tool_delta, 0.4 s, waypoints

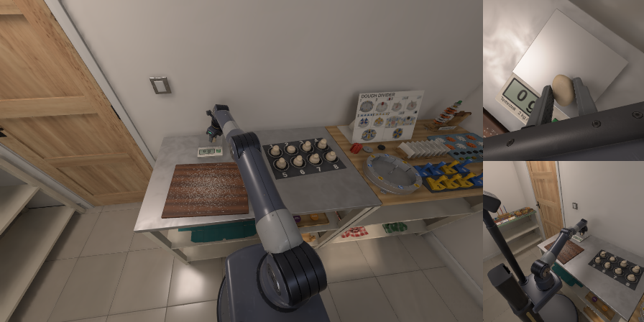R -174 639 757, -33 92 20, 52 0 86, 31. Base. Head -10 48. Camera 707, 0 75 67, 100 0 0

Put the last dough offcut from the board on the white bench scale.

R494500515499500501499 B500500500
